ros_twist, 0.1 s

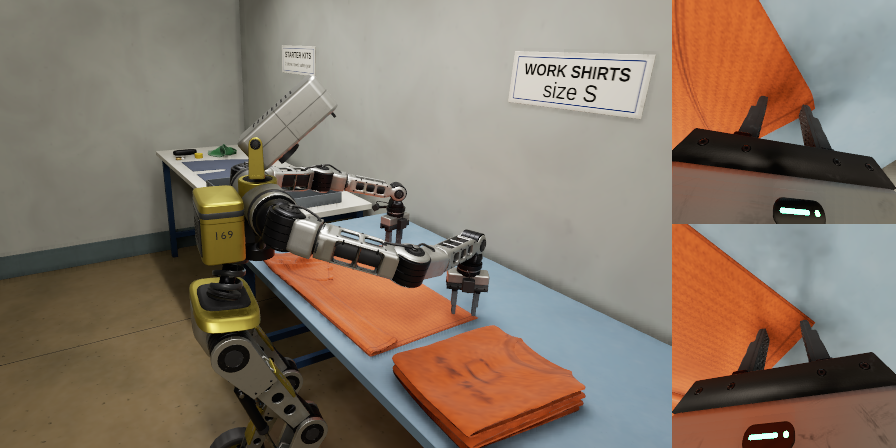R 569 -240 23, 0 0 -100, 86 -51 0, 45. L 608 261 23, 0 0 -100, 93 36 0, 45. Base. Camera -236 -1246 724, 35 87 -34, 93 -37 2

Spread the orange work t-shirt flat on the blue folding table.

right_twist: {linear: {x: 0.002, y: 0.004, z: -0.003}, angular: {x: 0.00, y: 0.00, z: 0.00}}
right_gripper: {position: 0.045}
left_twist: {linear: {x: -0.003, y: 0.003, z: -0.007}, angular: {x: 0.00, y: 0.00, z: 0.00}}
left_gripper: {position: 0.045}
cmd_vel: {linear: {x: 0.000, y: 0.000}, angular: {z: 0.00}}
